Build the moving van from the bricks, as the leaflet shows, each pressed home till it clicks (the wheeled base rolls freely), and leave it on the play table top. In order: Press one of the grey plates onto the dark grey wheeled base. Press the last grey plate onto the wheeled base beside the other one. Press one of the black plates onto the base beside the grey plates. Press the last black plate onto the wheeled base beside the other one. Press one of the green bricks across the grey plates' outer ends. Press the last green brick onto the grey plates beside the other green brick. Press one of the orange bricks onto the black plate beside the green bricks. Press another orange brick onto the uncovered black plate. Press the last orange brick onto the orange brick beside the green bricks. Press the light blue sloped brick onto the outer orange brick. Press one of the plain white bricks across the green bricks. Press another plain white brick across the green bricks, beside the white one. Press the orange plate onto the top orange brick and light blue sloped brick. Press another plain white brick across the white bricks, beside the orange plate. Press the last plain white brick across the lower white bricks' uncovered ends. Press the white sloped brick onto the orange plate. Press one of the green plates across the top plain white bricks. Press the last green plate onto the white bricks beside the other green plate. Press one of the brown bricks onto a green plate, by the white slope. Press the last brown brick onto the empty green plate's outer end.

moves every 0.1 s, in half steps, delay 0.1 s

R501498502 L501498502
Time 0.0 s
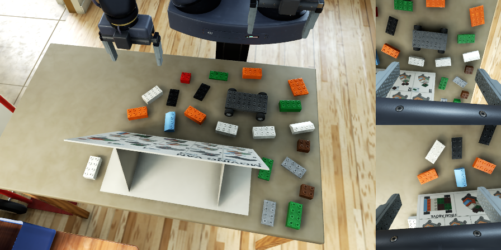C562 R461636366500600500599500485110e445543434 L545618368500600500599500485110e601536417

R501492502 L501494502
R501480502e500482500 L501480502e500482500
R501466502e499466498 L500466503e499464498
R500460503e497458497 L500460503e499456498
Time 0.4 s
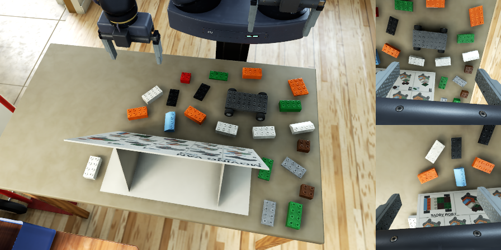C562 R461633365500600500599500485110e445542435 L545615368500600500599500485110e601535418

R500472503e499470498 L501474502e500470497
L501488502
hold
hold
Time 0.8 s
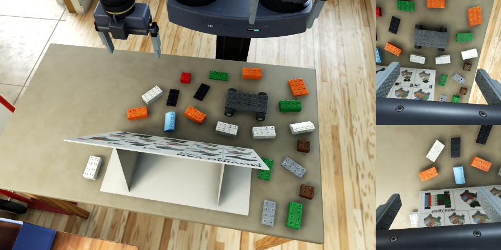C562 R461629366500600500599500485110e445536434 L545611368500600500599500485110e601529417

hold
hold
L501498502
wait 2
B500500498
B500498486
B500496468
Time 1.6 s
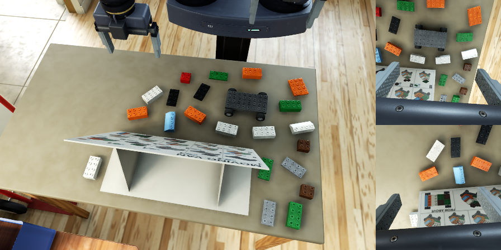C562 R460629366500600500599500484110e445536434 L545611368500600500599500484110e601529417

B501493452
B501493446
B501493453
B500496469
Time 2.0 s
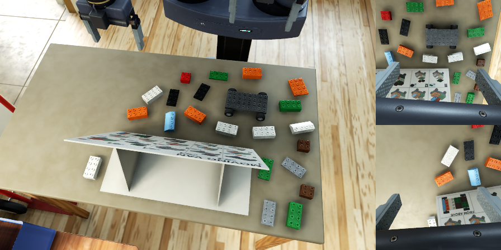C562 R447629375500600500596500473110e440536445 L532611367500600500596500473110e593529410

hold
hold
hold
hold
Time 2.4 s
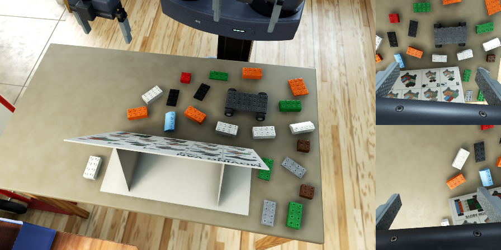C562 R442629380500600500595500468110e439536451 L526611368500600500595500468110e590529407

hold
hold
hold
L506492495500502500460
L514492485500508500460
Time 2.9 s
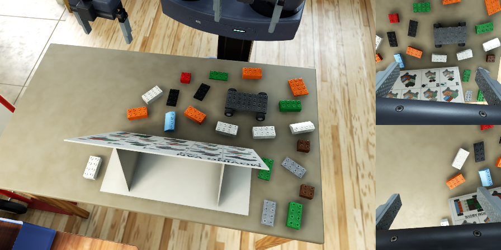C562 R442629380500600500595500468110e439536451 L526611368500600500595500468110e590529407

L528516468500522500460
L540548452500538500500
L550576435500554500460
L556590427500568500460
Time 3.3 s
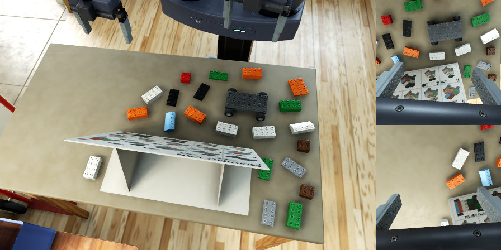C562 R442629380500600500595500468110e439536451 L530614362500600500589500455091e590530405

L556594427498574501460
L553590430498576501467
L551588434497576500500
L551586434497578500500
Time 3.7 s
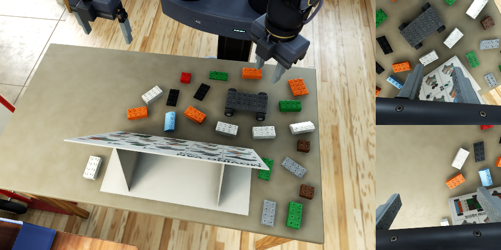C562 R442629380500600500595500468110e439536451 L541633347500600501557501418034e589534394

L550584435498576501500
L550586435500578500500
L548590434499576498500
L548592434497576500500
